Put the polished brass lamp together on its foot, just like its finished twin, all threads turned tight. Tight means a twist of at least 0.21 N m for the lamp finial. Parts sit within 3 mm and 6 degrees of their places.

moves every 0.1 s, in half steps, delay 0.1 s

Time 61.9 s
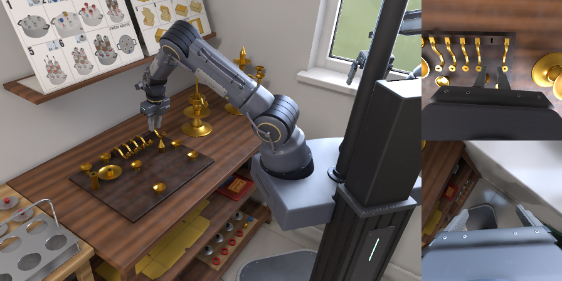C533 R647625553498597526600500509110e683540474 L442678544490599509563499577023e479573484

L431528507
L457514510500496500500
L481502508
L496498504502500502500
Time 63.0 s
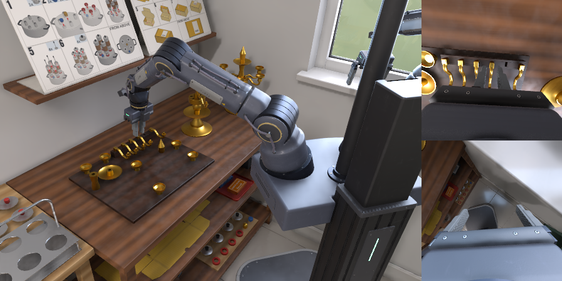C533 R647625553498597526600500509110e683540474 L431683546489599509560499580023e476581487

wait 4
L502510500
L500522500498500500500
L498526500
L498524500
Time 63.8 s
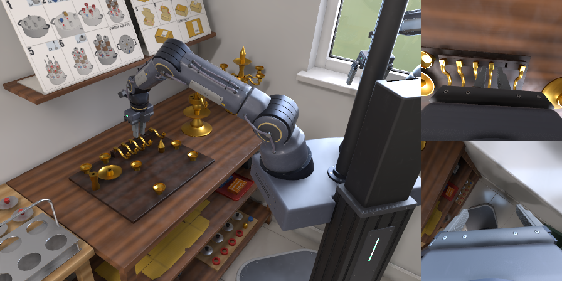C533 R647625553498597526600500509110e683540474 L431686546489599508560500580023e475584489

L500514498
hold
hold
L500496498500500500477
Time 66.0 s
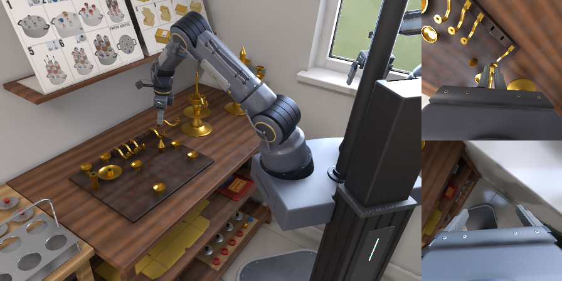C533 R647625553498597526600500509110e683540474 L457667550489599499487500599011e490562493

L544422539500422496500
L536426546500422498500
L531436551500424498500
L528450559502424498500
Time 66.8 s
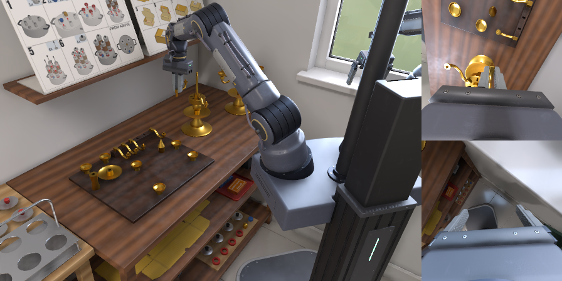C533 R647625554498597526600500509110e683540473 L470645572498600493406501535011e501561507

L540502568500422500500
L548514561498426500500
L555524554498432500500
L548524539498448500500
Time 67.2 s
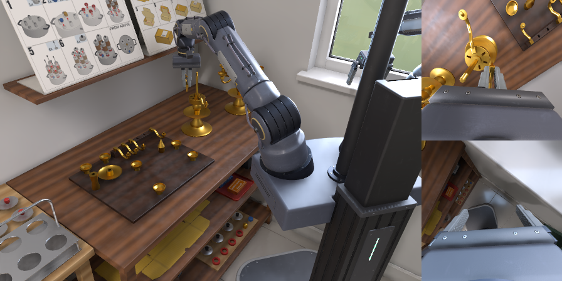C533 R647625554498597526600500509110e683541473 L480647586502600492402500479011e506569519

L534518521498466500500
L517508508500484500500
hold
L500498498
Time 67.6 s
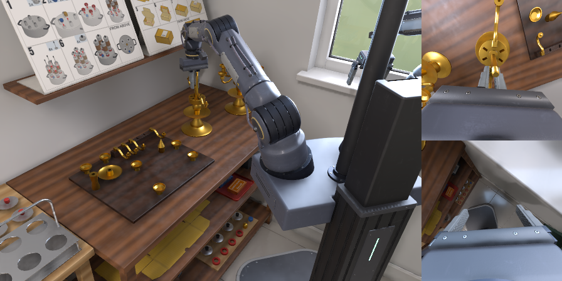C533 R647625554498597526600500509110e683541473 L486651591504600492409500459011e510573525

L500498498500500500500
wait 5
L500498498
hold
L498500496
hold
hold
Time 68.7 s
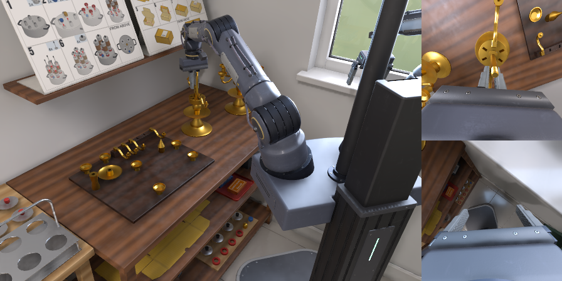C533 R647625554498597526600500509110e683541473 L485651591504600491409500459011e510573525

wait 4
L500504500
L500510500
L500514500
L500512498
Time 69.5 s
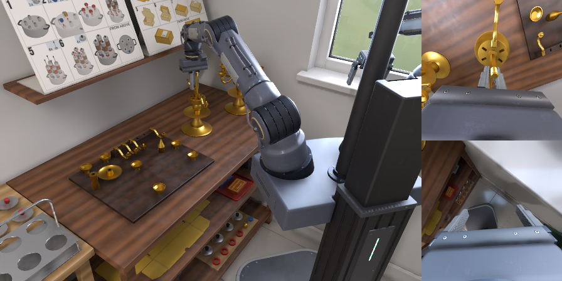C533 R647625554498597526600500509110e683541473 L485652591504600491409500459011e510574525

L502506498
hold
hold
L500498498
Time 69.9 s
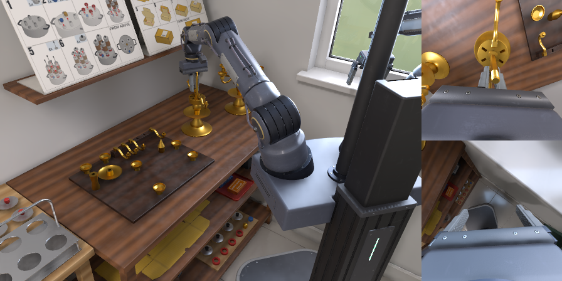C533 R647625554498597526600500509110e683541473 L485654591504600491409500459011e510574525

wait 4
L500502498
L500508498
L500512498
L500510498
L500506498
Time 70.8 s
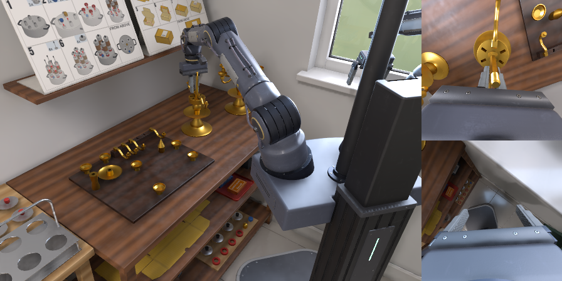C533 R647625554498597526600500509110e683541473 L485656591504600491409500459011e510575526

hold
hold
L500498498502500500510
L500498498502500500507
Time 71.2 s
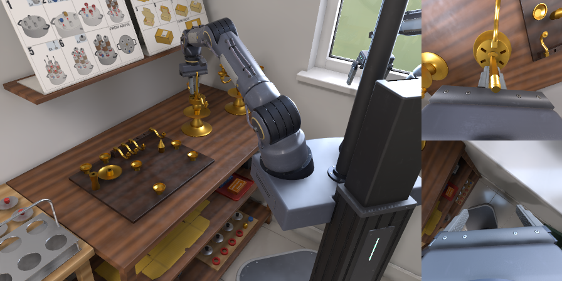C533 R647625554498597526600500509110e683541473 L485657591504600492409500459011e509575526

hold
hold
hold
hold
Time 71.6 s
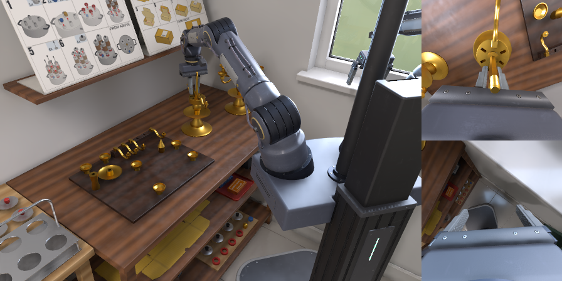C533 R647625554498597526600500509110e683541473 L485657591504600492409500459018e509575525

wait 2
L502484500500502500500
L500466502500504500500
L495450506502512502500
L491438507504526502500
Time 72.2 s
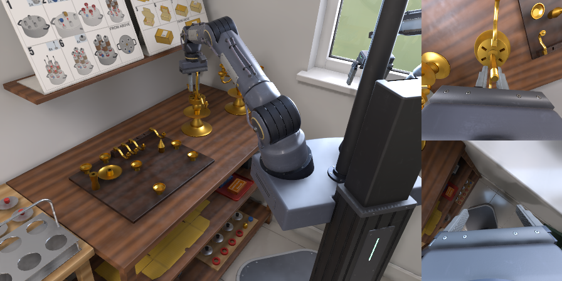C533 R647625554498597526600500509110e683541473 L485651592503600492407500463018e510574525

L485424507506546501500
L478412502506564501505
L473422489504570500500
L472440477502574500500
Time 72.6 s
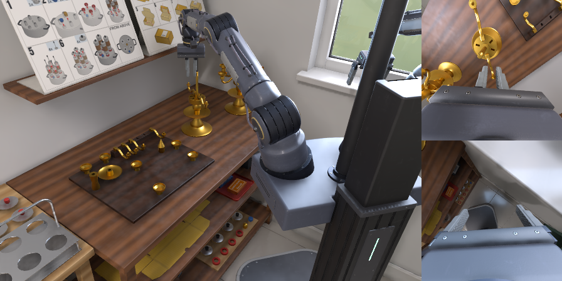C533 R647625554498597526600500509110e683541473 L481634593500600496400500504018e509570522

L470468459498576502500
L469490443496576504500
L465518426491574505500
L464540414489574507500
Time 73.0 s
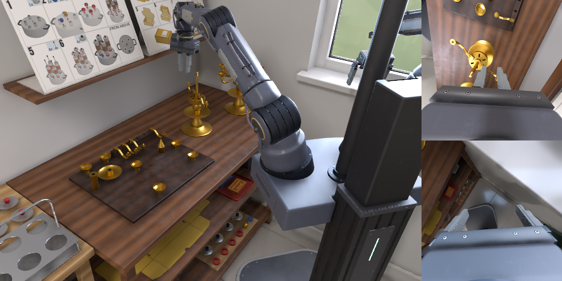C533 R647625553498597526600500509110e683540473 L474632581495600494417499556023e506563513

L463558408489574509500
L465566410491574509500
L468574420495572506500
L471584431498572502500
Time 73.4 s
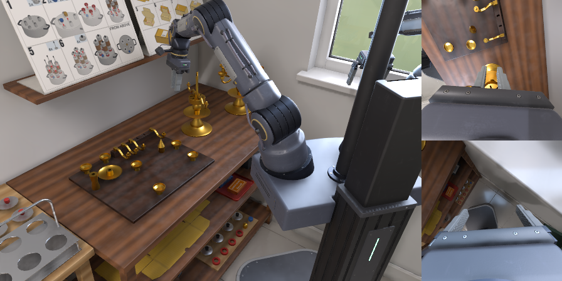C533 R647625553498597526600500509110e683540473 L466646563485599493459500591023e501557500

L471596447500572498500
L471598467503570492500
L459596488501570492500
L445588505500572496500
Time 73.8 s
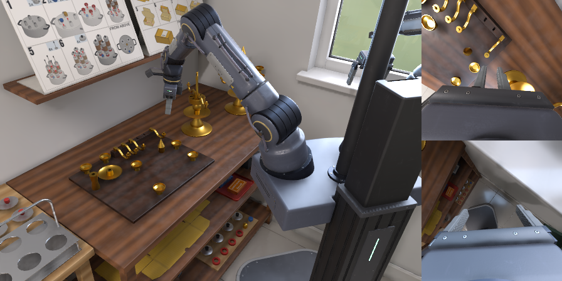C533 R647625554498597526600500509110e683540474 L460664555487599500504500600023e494560496

L434574518500572500500
L431558523502566502500
L446542523502552504500
L464522517502532504500
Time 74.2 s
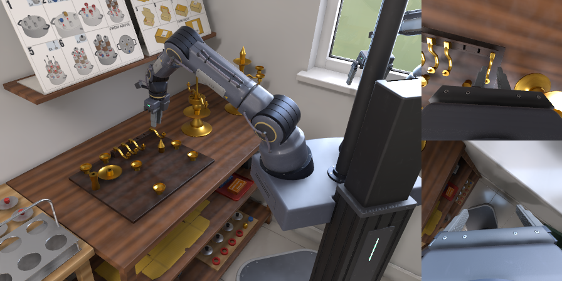C533 R647625554498597526600500509110e683540473 L446680559489599506552500586023e483576498

L483508510502516502500
L496500502
hold
hold
hold
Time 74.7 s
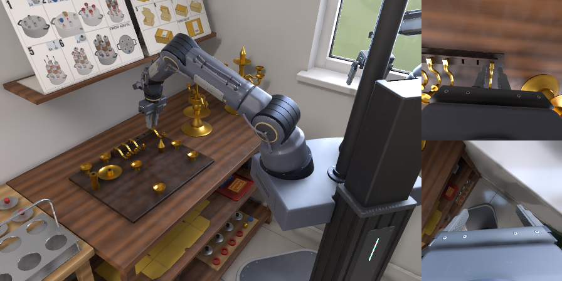C533 R647625553498597526600500509110e683540473 L442682561489599508561500580023e480582498

hold
hold
L504496500
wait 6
L500512498
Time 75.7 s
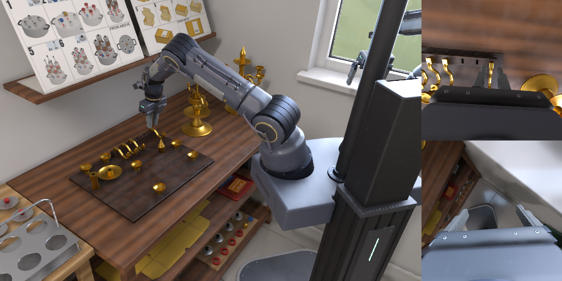C533 R647625553498597526600500509110e683540473 L443682562489599508560500580023e480582498

L498524498502500500500
L498530498
L498526500
L498516500
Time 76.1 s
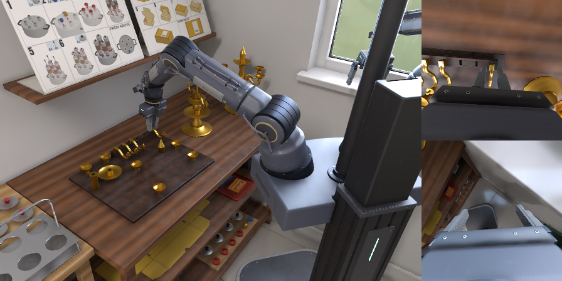C533 R647625553498597526600500509110e683540473 L442686561489599509560500580023e480584499

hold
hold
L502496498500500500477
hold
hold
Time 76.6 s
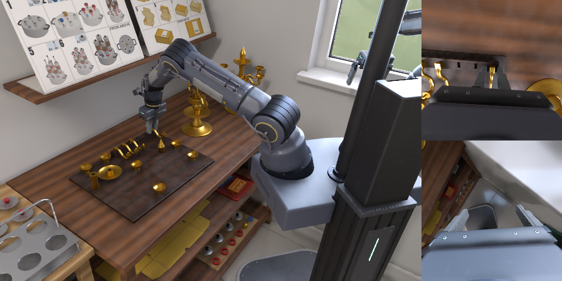C533 R647625553498597526600500509110e683540473 L442689562489599509560500580023e479586500

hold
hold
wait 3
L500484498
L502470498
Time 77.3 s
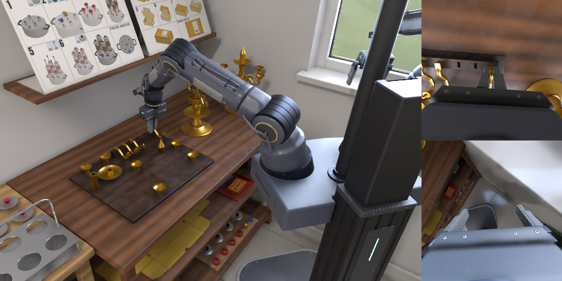C533 R647625554498597526600500509110e683540473 L442688562489599509560500580011e479585499

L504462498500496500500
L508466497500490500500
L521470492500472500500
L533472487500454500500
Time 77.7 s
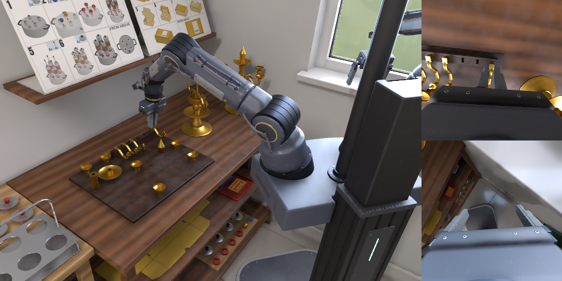C533 R647625553498597526600500509110e683540473 L444681561488599507552500585001e481579499

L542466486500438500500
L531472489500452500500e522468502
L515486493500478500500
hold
